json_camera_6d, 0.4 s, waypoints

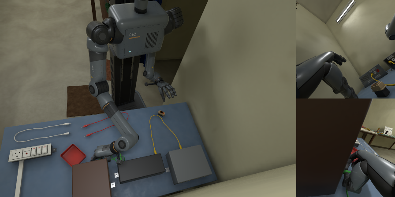R -261 350 937, -26 78 57, -96 -27 -7, 0, tips 15 36 107, 25 56 108, 6 45 64, -14 43 56. L 129 -2 1165, 34 93 -12, -28 22 93, 96, tips 17 13 122, 29 -106 123, 6 -107 125, -18 -107 121. Base. Camera 1049, 15 -53 -83
{"right": {"position": [-0.261, 0.350, 0.937], "rotation": [-0.097, 0.564, -0.820, -0.962, -0.266, -0.069], "gripper": 0.000, "thumb": [0.015, 0.036, 0.107], "index": [0.025, 0.056, 0.108], "middle": [0.006, 0.045, 0.064], "ring": [-0.014, 0.043, 0.056]}, "left": {"position": [0.129, -0.002, 1.165], "rotation": [-0.899, 0.282, -0.336, -0.281, 0.219, 0.934], "gripper": 0.096, "thumb": [0.017, 0.013, 0.122], "index": [0.029, -0.106, 0.123], "middle": [0.006, -0.107, 0.125], "ring": [-0.018, -0.107, 0.121]}, "base": [0.000, 0.000, 0.000]}

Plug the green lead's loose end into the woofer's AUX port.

{"right": {"position": [-0.257, 0.359, 0.933], "rotation": [-0.153, 0.536, -0.830, -0.949, -0.314, -0.027], "gripper": 0.000, "thumb": [0.019, 0.052, 0.098], "index": [0.024, 0.040, 0.097], "middle": [0.006, 0.045, 0.064], "ring": [-0.013, 0.043, 0.056]}, "left": {"position": [0.130, -0.002, 1.165], "rotation": [-0.899, 0.282, -0.336, -0.281, 0.218, 0.935], "gripper": 0.096, "thumb": [0.017, 0.013, 0.122], "index": [0.029, -0.106, 0.124], "middle": [0.006, -0.107, 0.125], "ring": [-0.018, -0.107, 0.121]}, "base": [0.000, 0.000, 0.000]}
